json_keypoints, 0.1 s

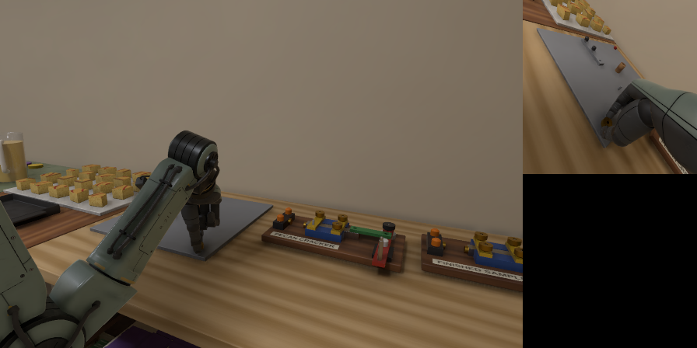R 520 -4 31, 0 0 -100, 87 49 0, 8, tips 19 38 149, 21 76 150, 8 52 82, -13 48 74. Base. Camera -17 -432 362, 87 43 -24, 44 -90 0
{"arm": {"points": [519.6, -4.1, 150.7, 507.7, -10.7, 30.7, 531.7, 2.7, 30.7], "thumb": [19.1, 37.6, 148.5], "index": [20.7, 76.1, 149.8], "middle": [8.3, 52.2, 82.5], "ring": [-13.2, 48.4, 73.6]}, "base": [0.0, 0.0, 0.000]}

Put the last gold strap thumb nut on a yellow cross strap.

{"arm": {"points": [519.6, -4.1, 150.9, 511.0, -8.8, 30.8, 528.4, 0.9, 30.9], "thumb": [21.0, 51.7, 144.6], "index": [22.8, 62.5, 145.9], "middle": [8.3, 52.3, 79.8], "ring": [-13.3, 48.9, 71.6]}}
